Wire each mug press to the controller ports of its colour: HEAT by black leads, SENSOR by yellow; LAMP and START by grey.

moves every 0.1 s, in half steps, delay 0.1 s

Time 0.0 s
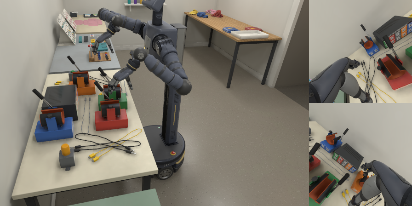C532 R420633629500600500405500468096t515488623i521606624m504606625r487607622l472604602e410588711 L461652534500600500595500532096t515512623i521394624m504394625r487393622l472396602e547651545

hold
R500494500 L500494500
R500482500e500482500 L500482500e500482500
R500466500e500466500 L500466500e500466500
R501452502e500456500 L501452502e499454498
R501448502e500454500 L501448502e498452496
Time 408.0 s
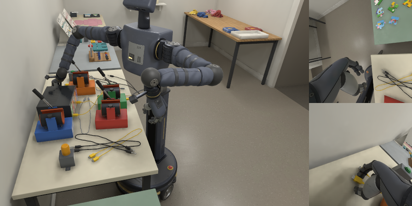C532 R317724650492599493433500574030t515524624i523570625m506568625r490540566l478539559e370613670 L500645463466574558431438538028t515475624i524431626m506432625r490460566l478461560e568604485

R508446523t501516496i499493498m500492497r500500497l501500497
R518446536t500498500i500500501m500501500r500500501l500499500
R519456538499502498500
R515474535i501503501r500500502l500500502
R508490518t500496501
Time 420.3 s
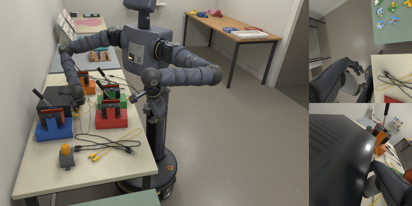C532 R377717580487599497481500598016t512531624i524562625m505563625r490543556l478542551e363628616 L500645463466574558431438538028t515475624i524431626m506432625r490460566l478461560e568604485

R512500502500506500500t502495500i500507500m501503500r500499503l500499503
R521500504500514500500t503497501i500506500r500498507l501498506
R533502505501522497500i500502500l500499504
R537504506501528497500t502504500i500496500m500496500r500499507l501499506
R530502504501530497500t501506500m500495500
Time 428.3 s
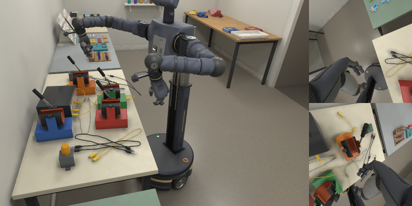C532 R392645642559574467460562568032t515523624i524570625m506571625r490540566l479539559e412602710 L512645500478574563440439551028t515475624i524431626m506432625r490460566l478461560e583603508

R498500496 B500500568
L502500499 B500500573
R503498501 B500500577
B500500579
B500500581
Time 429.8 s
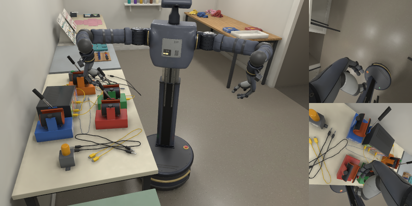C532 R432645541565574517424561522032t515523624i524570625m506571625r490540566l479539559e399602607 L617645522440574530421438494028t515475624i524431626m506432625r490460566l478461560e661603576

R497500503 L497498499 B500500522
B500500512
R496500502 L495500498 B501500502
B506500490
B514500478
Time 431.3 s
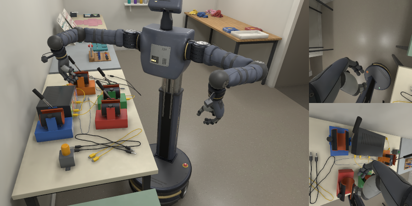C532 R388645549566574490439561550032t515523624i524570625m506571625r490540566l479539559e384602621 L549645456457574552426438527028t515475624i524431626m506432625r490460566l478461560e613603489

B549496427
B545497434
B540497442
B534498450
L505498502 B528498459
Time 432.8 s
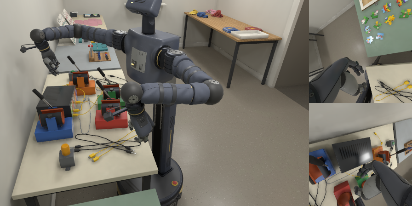C532 R361645569560574470457561566032t515523624i524570625m506571625r490540566l479539559e379602638 L487645432475574562437439548028t515475624i524431626m506432625r490460566l478461560e558603444

hold
R492512517502500504500 B500500500
R478526536503500507500
R466542556506500513500
R456552574507502517500
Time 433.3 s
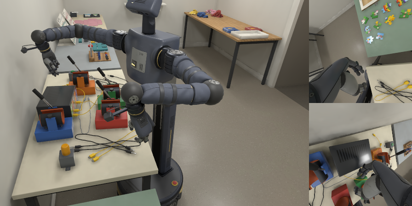C532 R358649574557577471455559567032t515523624i524570625m506571625r490540566l479539559e380603641 L487645432475574562437438548028t515475624i524431626m506432625r490460566l478461560e558603444

R452558584508502518500
R452562586508502518500
R452562586507500521500
R450560587507500521500
R451560589509502520500
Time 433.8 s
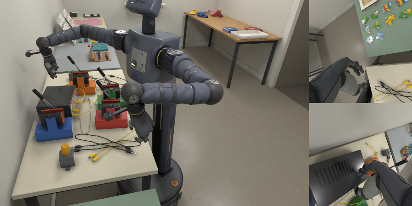C532 R344665597543587476447546571032t515523624i524570625m506571625r490540566l479539559e387606653 L487645432475574562437438548028t515475624i524431626m506432625r490460566l478461560e558603444

R452560591510502522500
R454560590508502523500
R454560590508502523500
R455558592508502523500
R455558592508500523500
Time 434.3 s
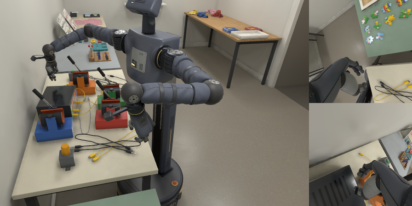C532 R329684624523596483440527575032t515523624i524570625m506571625r490540566l479539559e394606662 L487645432475574562437438548028t515475624i524431626m506432625r490460566l478461560e558603444

R455558592507500521500
R454558590507502521500
R454558590508502523500
R456560589508502523500
R458556584505502522500
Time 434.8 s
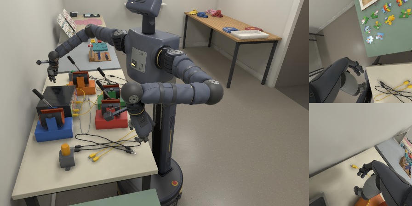C532 R317698646506599489437512577032t515523624i524570625m506571625r490540566l479539559e395607663 L487645432475574562437438548028t515475624i524431626m506432625r490460566l478461560e558603444

R461550576504502520500
R469538559505502515500
R479526537503502512500
R489512516
R497504503501500502500
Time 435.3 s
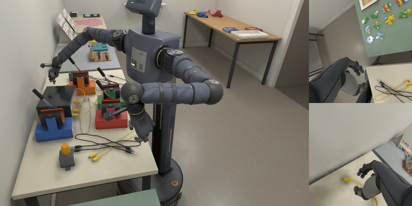C532 R309709663492599493437501577032t515523624i524570625m506571625r490540566l479539559e392611659 L487645432475574562437439548028t515475624i524431626m506432625r490460566l478461560e558603444

hold
hold
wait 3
R501500497
hold
hold
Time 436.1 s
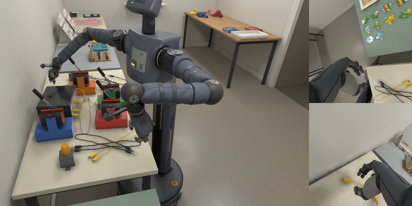C532 R309709663492599493437500577032t515523624i524570625m506571625r490540566l479539559e392612659 L487645432475574562437438548028t515475624i524431626m506432625r490460566l478461560e558603444

hold
R490514491500492500500t500496500i500504500m500504500
R481530482500484500500
R480540478500478500500
R481542482500476500500
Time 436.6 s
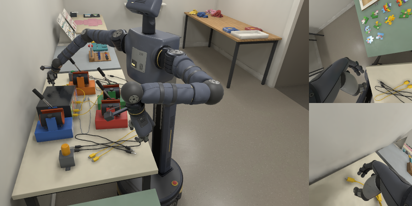C532 R306714659493599492429500570039t515520624i524574625m506574625r490540566l479539559e389615655 L487645432475574562437438548028t515475624i524431626m506432625r490460566l478461560e558603444

R489542490501480502500
R496536495501484502500
R501522497500490500500
R505506496
R508500494
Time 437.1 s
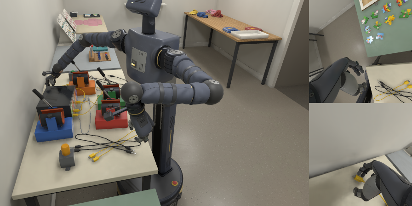C532 R304722657494599492421500561040t515520624i524574625m506574625r490540566l479539559e387620651 L487645432475574562437439548028t515475624i524431626m506432625r490460566l478461560e558603444

R512498493
R512498493
R511498491
R511500491
R510500493
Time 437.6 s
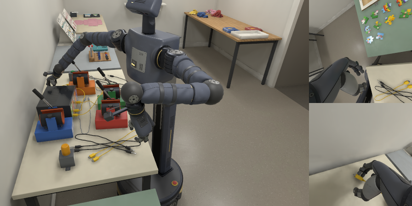C532 R308721655493599491421500561040t515520624i524574625m506575625r490540566l479539559e388618653 L487645432475574562437438548028t515475624i524431626m506432625r490460566l478461560e558603444

hold
R503498501t500504500i500496500
R503484503500506500500t501508499i499496500m500496499r500500499
R503466507500512500500t501509499m500495499r500500498l500500499
R504458520500514500500t501509498i499496499m500494499l500500498
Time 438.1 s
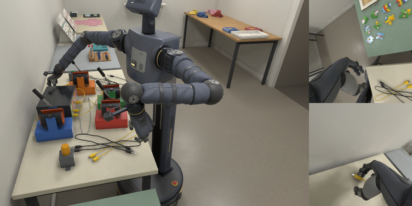C532 R309719655493599492423500564032t515525624i523571625m506573625r490540565l479539559e389617654 L487645432475574562437439548028t515475624i524431626m506432625r490460566l478461560e558603444

R509460531500516500500t500502500i500498500m500499500r500500501l500500501
R510468533500516500500t499495501i501500500m500500501
R507478527500512500500
R504488514
hold
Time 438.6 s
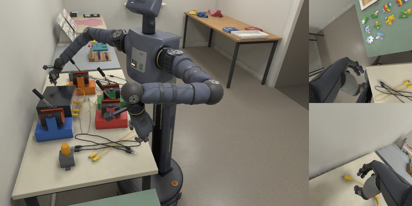C532 R311711662492599493431500573030t515525624i524570625m506570625r490540566l478539560e392612659 L487645432475574562437438548028t515475624i524431626m506432625r490460566l478461560e558603444

hold
R500500500
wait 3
R489512490500496500500t500495500i500505500m500504500
R478524479500490500500
R474536474500488500500
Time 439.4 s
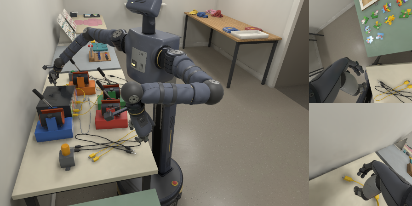C532 R308713660492599492429500570037t515521624i524573625m506573625r490540566l478539560e391614657 L487645432475574562437438548028t515475624i524431626m506432625r490460566l478461560e558603444

R475540478500486500500i500501500
R485540487500488500500
R496534495502490499500
R503520497
R507506495500498500500
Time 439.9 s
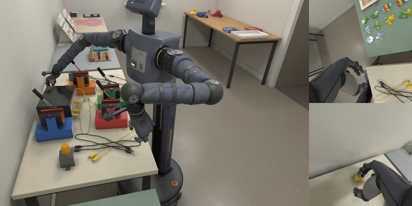C532 R305722657494600492422500563040t515519624i524575625m506574625r490540566l478539560e387620651 L487645432475574562437439548028t515475624i524431626m506432625r490460566l478461560e558603444

R509500496
R510498493
R513500490
R513500490
R513500490
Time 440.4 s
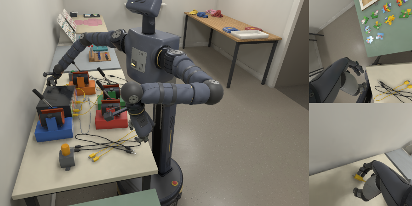C532 R308722655494599492422500563040t515519624i524574625m506574625r490540566l478539560e388619653 L487645432475574562437438548028t515475624i524431626m506432625r490460566l478461560e558603444

R514498492
R512500493
R510500493
hold
R502498499t500504500i500497500
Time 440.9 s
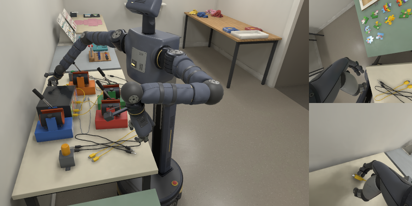C532 R311722653494599492422500563040t515519624i524574625m506574625r490540566l478539560e389618654 L487645432475574562437438548028t515475624i524431626m506432625r490460566l478461560e558603444

R500482504500506500500t501506499m500497499l501500499
R500464511500512500500t501508499i499497500m500496499r500500499l501500498
R500456524500516500500t500507499i499497500m500495499r500500498
R499460538500516500500t500507499i499497499m500496499r500500497l500500498
R498468540500514500500t500502500i500498500m500499500r500500501l500500501
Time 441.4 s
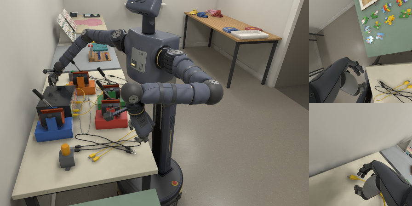C532 R311715657493599493428500570028t516527623i523570625m506570624r490540565l479539558e391614657 L487645432475574562437438548028t515475624i524431626m506432625r490460566l478461560e558603444

R497476534500510500500t501517496i499490498m499491498r500500499l500500499
R499488518500506500500t499494502i501501501m500502502r500500502l500500502
hold
Rm500506502
Rm500502500
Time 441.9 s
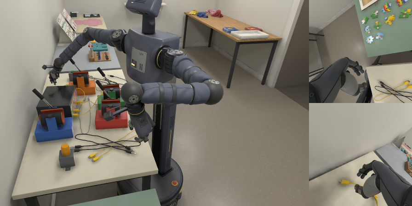C532 R310711663492599493433500574027t515527624i524569625m506570626r490540566l479539559e392612659 L487645432475574562437439548028t515475624i524431626m506432625r490460566l478461560e558603444

R500500500i500501500
hold
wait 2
R491508493500496500500t501498500i500502500m500502500
R482516484500490500500
R476522480498488501500
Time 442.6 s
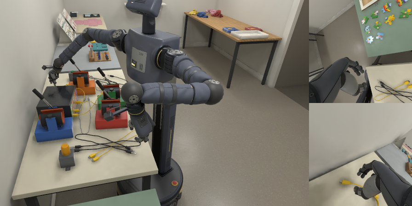C532 R309712662492599493431500573033t515523625i524571625m506571625r490540566l479539560e392613659 L487645432475574562437438548028t515475624i524431626m506432625r490460566l478461560e558603444

R474524481498486501500t500499500
R479530483500486500500
R485534487500486500500
R491532493500488500500
R496524500500492500500e489514481
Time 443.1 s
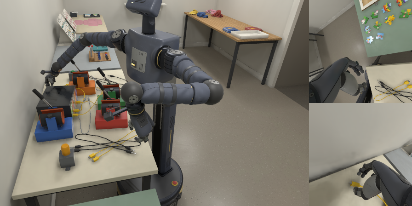C532 R304720657494599491423501563035t515522625i524572625m506572625r490540566l479539560e388619652 L487645432475574562437438548028t515475624i524431626m506432625r490460566l478461560e558603444

R496514502500496500500
R494504502
R493500503
R490498507
R488500507
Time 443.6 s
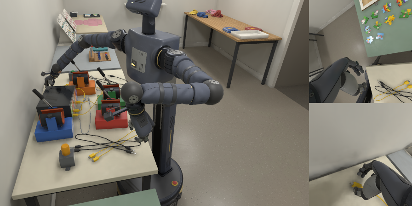C532 R302722658494599491421501561036t515522625i524572625m506572625r490540566l479539560e386622648 L487645432475574562437438548028t515475624i524431626m506432625r490460566l478461560e558604444

R486500508
R485500506
R488500507
R490500507
R491500504
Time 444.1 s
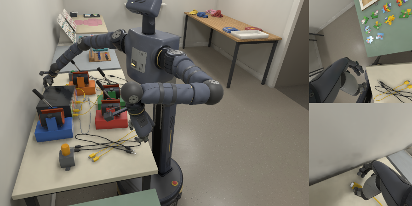C532 R299722660494599491421501561036t515521625i524572625m506572625r490540566l479539560e385625646 L487645432475574562437438548028t515475624i524431626m506432625r490460566l478461560e558604444

hold
R498498501t500501500i500499500
R503484501500502500500t501507499i500497500m500497500l500500499
R509468500500508500500t501513497i499494499m500494498r500500497l500500497
R525462502500512500500t500501500i500499500m500498500r500500501l501500500
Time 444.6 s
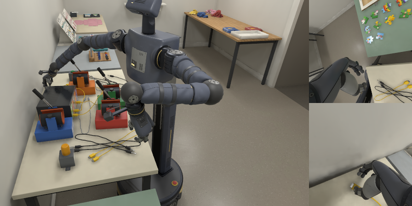C532 R298720660494599491422501562031t515525624i524570625m506571625r490540566l478539559e385625645 L487645432475574562437439548028t515475624i524431626m506432625r490460566l478461560e558604444

R540468502500512500500t499496501r500500501l500500501
R548472505500512500500m500502501
R549476503500512500500
R542480501500510500500
R530484500500508500500
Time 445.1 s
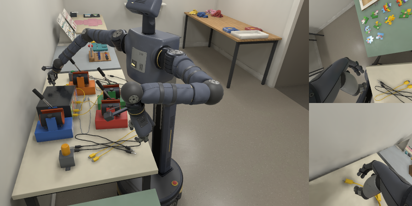C532 R309712661493599493429500571031t515524625i524570625m506570625r490540566l478539560e391613657 L487645432475574562437438548028t515475624i524431626m506432625r490460566l478461560e558604444

R517492499
hold
hold
hold
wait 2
R489510496500494500500t501505499i500499500m500499500
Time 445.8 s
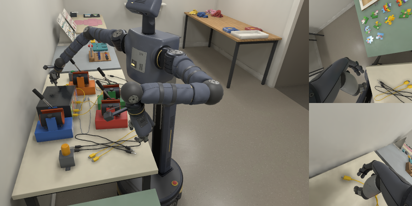C532 R312710661492599493431500573031t515524625i524570625m506570625r490540566l478539560e393611660 L487645432475574562437439548028t515475624i524431626m506432625r490460566l478461560e558604444

R478522490500488500500t501512498i499495499m500495499r500500498l501500499
R471530489500486500500t501505499i500498499m500498499r500500499l501500500
R471530489500484500500t501511498i499494499m500495499r500500498l501500498
R476534491500484500500t499494501i500501501m500501501r500500501l500500501
R484536494500484500500m500501501
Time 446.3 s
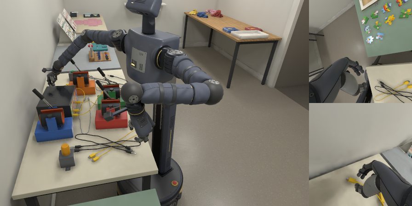C532 R307716658494599492424500565019t516532623i523566624m506567624r490540565l479539559e389616655 L487645432475574562437439548028t515475624i524431626m506432625r490460566l478461560e558604444

R491534495500486500500i501502501l500500501
R496530500500488500500
R498520501
hold
hold
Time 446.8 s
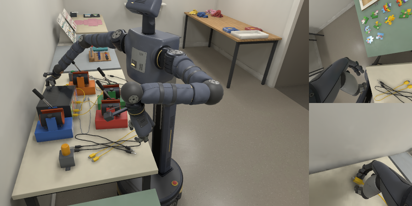C532 R304724657495599491417501556026t515526624i524567626m506567625r490540566l479539560e386622649 L487645432475574562437438548028t515475624i524431626m506432625r490460566l478461560e558604444

Rt500505500i500495500m500497500
Ri500494500m500495500
Rt500505500i500494500
Rt500504500i500493499m500496500
Rt500504500i500493499m500496500
Rt500504500i500494500m500496500
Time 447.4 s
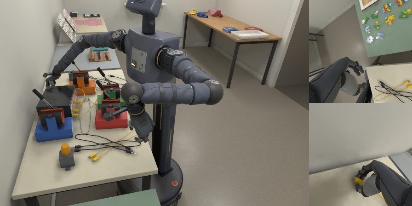C532 R304724657495599491417501556014t515532624i524560626m506562625r490540566l479539560e386622649 L487645432475574562437438548028t515475624i524431626m506432625r490460566l478461560e558604444

Rt500502500i500497500m500496500
Rt500499500i499501500m500495500
Rt501507498i499496499m500498499
Rt502517494i498492497m500495497r500500497l500500498
Rt503526490i497487495m499492495
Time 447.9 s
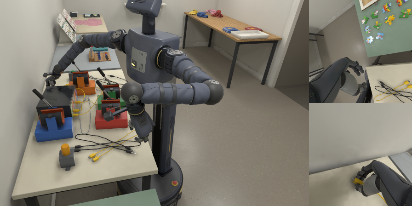C532 R304724657495599491417501556010t515532625i524557626m506557625r490540566l479539560e386622649 L487645432475574562437438548028t515475624i524431626m506432625r490460566l478461560e558604444

Rt503526490m499490495r500500497l501500497
Ri497487495r500500497
Rr500500497l501501498
Ri498486494r500500497l500500498
Rr500500497l500500498
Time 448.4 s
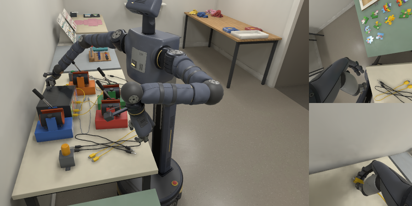C532 R304724657495599491417501556006t514535624i523556626m506558625r490540561l479539556e386622649 L487645432475574562437438548028t515475624i524431626m506432625r490460566l478461560e558604444

hold
Rr500501497l500501498
hold
hold
R503482492500498500500r499501499l500501498
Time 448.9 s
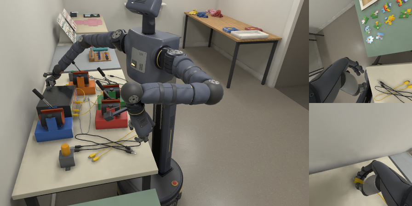C532 R304724657495599491417501556006t514535624i524555625m506558625r491541558l479540553e386622649 L487645432475574562437438548028t515475624i524431626m506432625r490460566l478461560e558604444

R504464485500494500500
R504452483499494503500
R505450481498494501500r500501499
R504448479500494500500
R504450479500494500500
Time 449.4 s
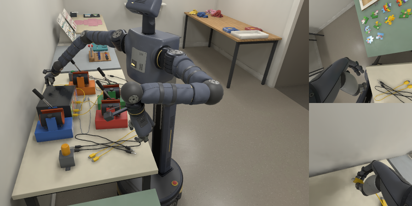C532 R305714653495599491415500552006t514535624i524555625m506558625r490542556l478541551e390614657 L487645432475574562437438548028t515475624i524431626m506432625r490460566l478461560e558604444

R504450479500494500500
R505448481500492500500
R505448481499492498500
R505448482499494498500
R505448482500494500500
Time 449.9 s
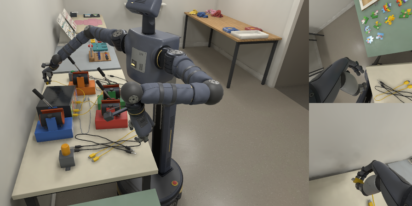C532 R306701648495599491412500548006t514535624i524555625m506558625r490542556l478541551e394609662 L487645432475574562437439548028t515475624i524431626m506432625r490460566l478461560e558604444

R504448485500494500500
R505448487500494500500
R508446488500494500500
R508446488500494500500
R509446490500492500500
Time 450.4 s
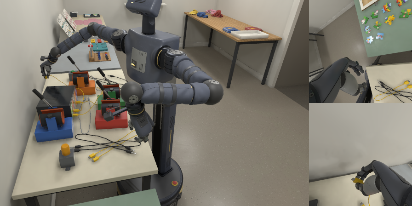C532 R308687644496599491410500543006t514535624i524555625m506558625r490542556l478541551e400604667 L487645432475574562437439548028t515475624i524431626m506432625r490460566l478461560e558604444

R508446488499492498500
R506446489497494499500e518498516
R506446489498494501500e520500515
R507448491500494500500e516496511
R508456492502494499500e510498509
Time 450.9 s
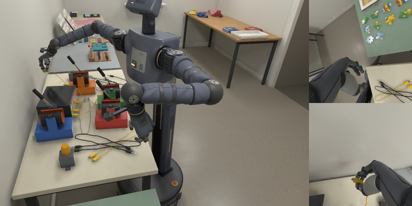C532 R310671641496599490407500536006t514535624i524555625m506558625r490542556l478541551e406602672 L487645432475574562437438548028t515475624i524431626m506432625r490460566l478461560e558603444

R505466491
R502480495500498500500
hold
R500498500
hold
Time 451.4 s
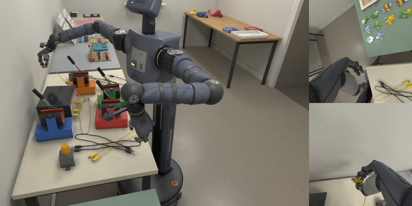C532 R311665640497599490406500534006t514535624i524555625m506558625r490542556l478541551e407602673 L487645432475574562437438548028t515475624i524431626m506432625r490460566l478461560e558603444

hold
hold
R495498519
R493496540500502500500
R491494554
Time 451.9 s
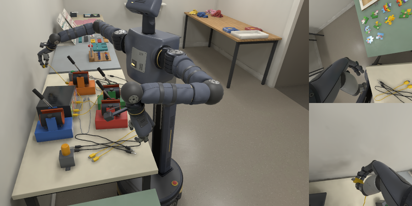C532 R310665643497599490406500534006t514535624i524555625m506558625r490542556l478541551e408602673 L487645432475574562437438548028t515475624i524431626m506432625r490460566l478461560e558603444

R491494559500502500500
R491494560500502500500
R492492558500504500500
R493494560
R496494561501502502500
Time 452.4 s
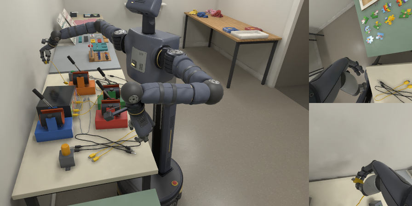C532 R308663657497599490407501536006t514535624i524555625m506558625r490542556l478541551e409601674 L487645432475574562437438548028t515475624i524431626m506432625r490460566l478461560e558603444

R500496561501504502500t505524490i496485494r500501500
R502498560500504500500
R505498561
R507498560500502500500e509506507
R508498560500504500500
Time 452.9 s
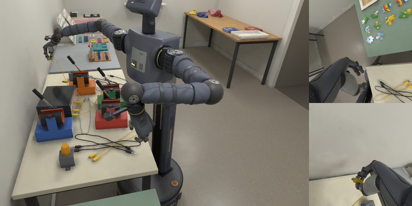C532 R308663673496599490408500539006t515535624i523556626m506558625r490543556l478541551e412601676 L487645432475574562437438548028t515475624i524431626m506432625r490460566l478461560e558603444

R511500561
R511500561501502502500
R510500559501504502500
R509498551
R508498538
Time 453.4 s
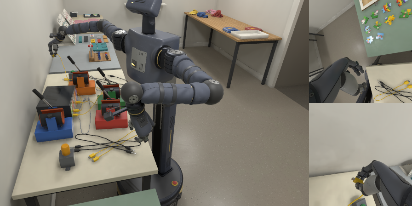C532 R310663689495599490409500541006t515535624i523556626m506558625r490543556l478541551e414601677 L487645432475574562437438548028t515475624i524431626m506432625r490460566l478461560e558603444

R504500520
R501500506
hold
hold
Rt503524490i497484493
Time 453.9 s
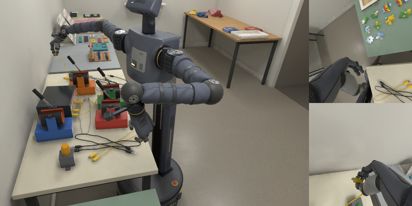C532 R311663694495599490409500542006t515535624i523556626m506558625r490543556l478541551e414602677 L487645432475574562437438548028t515475624i524431626m506432625r490460566l478461560e558603444

hold
hold
hold
hold
hold
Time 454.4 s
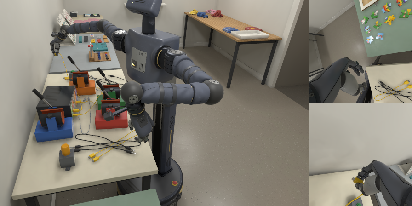C532 R311662694495599490409500542006t514536624i522556626m506558625r490543556l478541551e414602677 L487645432475574562437439548028t515475624i524431626m506432625r490460566l478461560e558603444

hold
hold
hold
R485504487501500502500
R468510470502498504500
R455512461504498505500
